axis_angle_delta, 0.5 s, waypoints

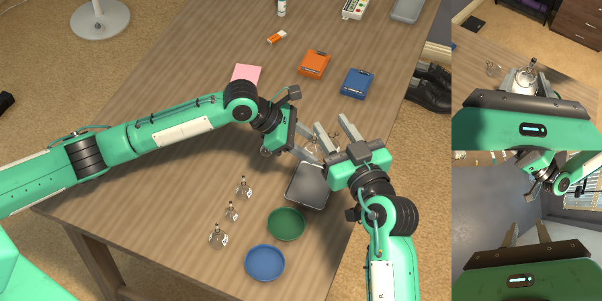R 675 -199 353, 55 84 0, -84 55 0, 40. L 744 -134 157, 35 -66 -66, -89 -46 0, 48. Camera 64 -451 1155, 46 38 -80, 59 -81 -5

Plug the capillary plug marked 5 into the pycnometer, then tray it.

right position: -0.2 -0.4 0.2; rotation: -0.55 -0.46 0.69 0.9
left position: 0.1 -0.9 -8.8; rotation: 0.03 0.03 1.00 2.0; gripper: 4.3
